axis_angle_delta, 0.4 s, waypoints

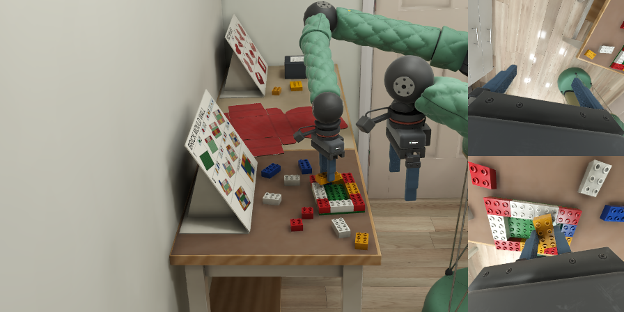R 632 102 63, -1 -1 -100, 37 -93 0, 30. L 561 613 311, 0 0 -100, 0 -100 0, 110. Camera 870 1673 894, 2 -90 -43, -100 1 -6

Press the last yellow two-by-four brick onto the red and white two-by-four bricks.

right position: -4.6 9.2 0.0; rotation: 0.00 -0.02 -1.00 17.8; gripper: 0.0
left position: 0.0 0.0 0.0; rotation: 0.52 -0.85 -0.04 0.1
